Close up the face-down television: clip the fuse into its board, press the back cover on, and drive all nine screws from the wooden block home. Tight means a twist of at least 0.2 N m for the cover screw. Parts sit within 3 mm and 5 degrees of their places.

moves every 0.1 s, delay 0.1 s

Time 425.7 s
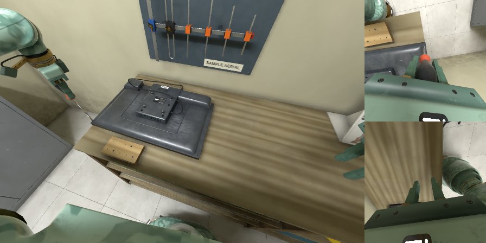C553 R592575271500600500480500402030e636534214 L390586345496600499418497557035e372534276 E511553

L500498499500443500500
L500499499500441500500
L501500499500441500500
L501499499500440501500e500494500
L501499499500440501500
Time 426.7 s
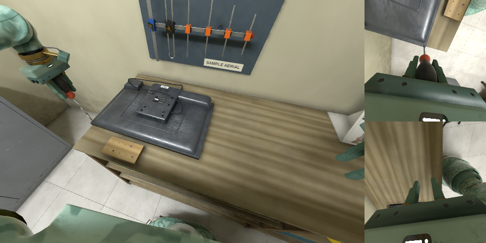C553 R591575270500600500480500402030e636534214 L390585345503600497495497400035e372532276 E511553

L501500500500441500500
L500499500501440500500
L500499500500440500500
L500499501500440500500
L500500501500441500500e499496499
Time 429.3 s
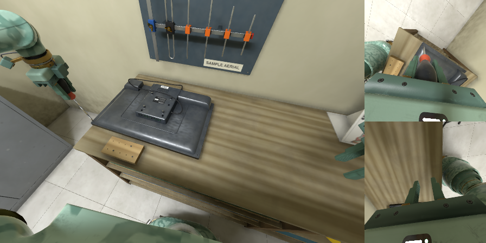C553 R591576271500600500480500402030e635534214 L390587346497600503518498598035e371528275 E511553

L500505500500560499500
L500505500500560499500
L501505500500560499500
L501505500500561499500
L501505500500561499500
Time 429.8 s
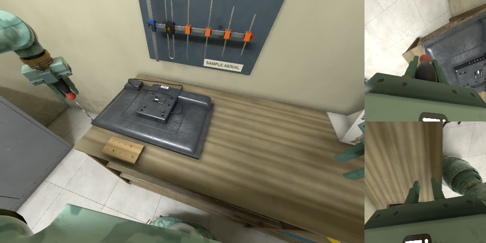C553 R591576271500600500480500402030e635534214 L390587346501600504595498531035e371530274 E511553

L500505499500561499500e499501499
L500505499500561499500
L500505499500561499500
L500505499500561499500
L500505499500561499500
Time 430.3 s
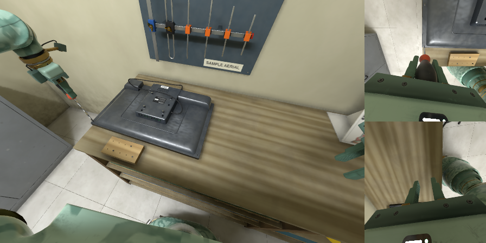C553 R591575271500600500480500402030e635534214 L390587345503600501573498431035e371531275 E511553

L500505499500560499500
L500505499500561499500
L500505499500560499500e501500502
L500505499500561499500
L499505499500561499500
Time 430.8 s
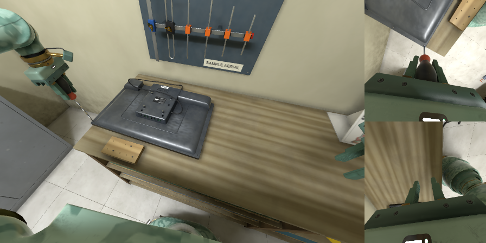C553 R591575271500600500480500402030e635534214 L390587345502600497475498403035e372532276 E511553

L499505500500561499500
L499505500500561499500
L499505500500561500500
L499505500500561499500
L499505500500560499500
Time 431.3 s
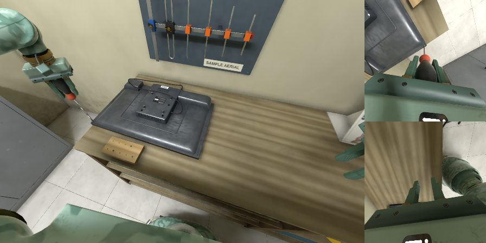C553 R591575271500600500480500402030e635534214 L390587345498600496403497476035e372534277 E511553

L499505500500561499500e498501497
L499505500500561499500
L499504501500557499500
L500500500500537500500
L500497500500511500500
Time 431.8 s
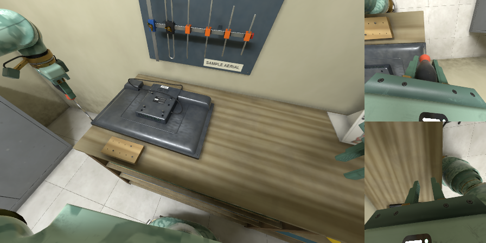C553 R591575270500600500480500402030e636534214 L390587345496600499424497565035e372534276 E511553

L500496500500480500500
L500496499500455500500
L500498499500443500500
L501499499500442500500
L501499499500440500500e501494502
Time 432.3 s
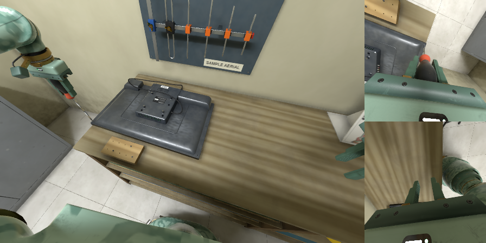C553 R592575270500600500480500402030e636534214 L390586345498600497400498498035e372534276 E511553

L501499499500440501500
L501499499500441501500
L501500499500441500500
L500499500501441500500
L500499500500441500500
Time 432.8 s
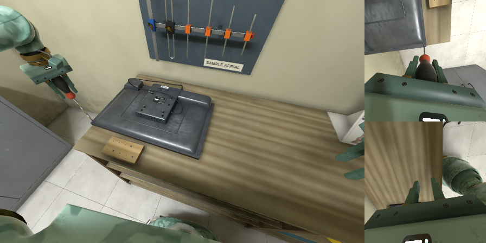C553 R592575270500600500480500402030e636534214 L390586345502600497454498411035e372532276 E511553

L501500500500440500500e499495499
L501500500500440500500
L501499500500441500500
L500499500500441500500
L500499501500441500500
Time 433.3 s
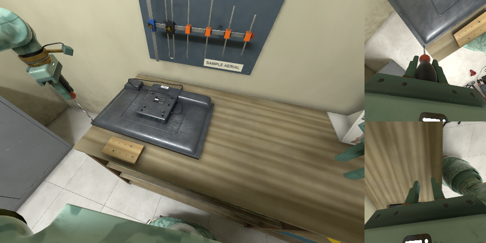C553 R592575271500600500480500402030e636534214 L391586345504600500556498417035e371531274 E511553

L500499501500441500500
L500499500500440500500
L499499500500440500500e498494498
L499499500500441500500
L500499500500441500500
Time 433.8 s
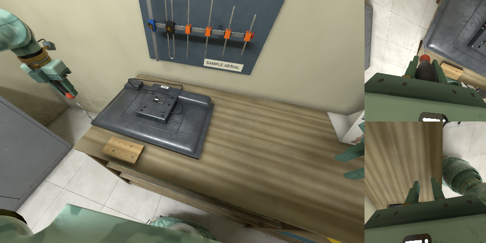C553 R592575270500600500480500402030e636534214 L390586346502600504600497510035e371529273 E511553

L499500499500440500500
L499499500500441500500
L499499500500441500500
L499499499500440500500
Re500500501 L499499498500440500500e502493502
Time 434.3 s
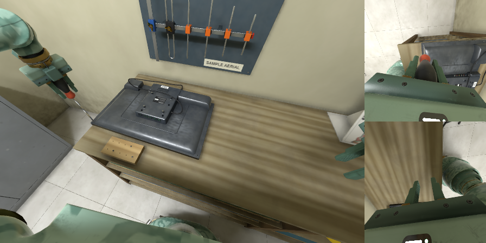C553 R592575270500600500480500402030e636534214 L390586346498600504539497592035e371528274 E511553

L500499499500444501500
L500499500500464501500
L500501499
L500502499
L500503499
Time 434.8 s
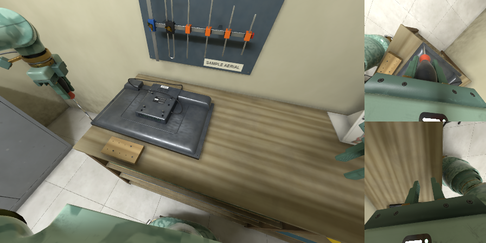C553 R592575270500600500480500402030e636534214 L390586345496600502487498599035e372526275 E511553

L500501500500500500500
hold
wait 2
L500502499
L500504499501504500500
L500505500500523500500
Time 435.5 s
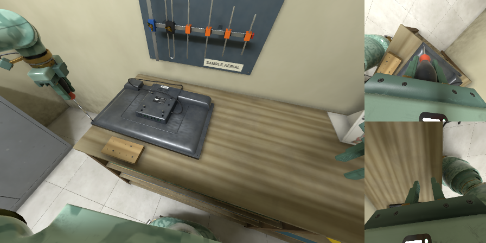C553 R591575270500600500480500402030e635534214 L390587346496600502487497599035e372527275 E511553

L499505501500545499500
L499505501500557499500
L500505500500561499500
L501505500500560500500
L501505500500561500500
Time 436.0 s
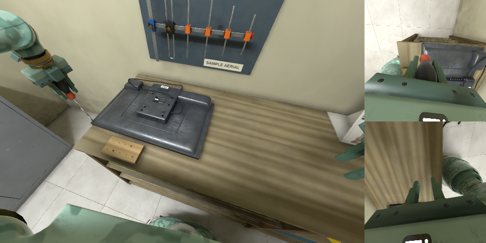C553 R591575271500600500480500402030e635534214 L390587346499600504566498575035e371529274 E511553

L500505500500560499500e498502497
L500505500500561499500e500501500
L500505500500561499500e500502500
L501505499500561499500e500502500
L500505499500561499500
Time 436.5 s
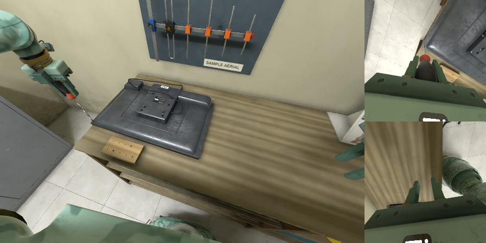C553 R591575270500600500480500402030e635534214 L390587346503600503598498479035e371530274 E511553

L500505499500561499500
L500505499500560499500
L500505499500560499500
L500505499500561499500
L500505499500561499500
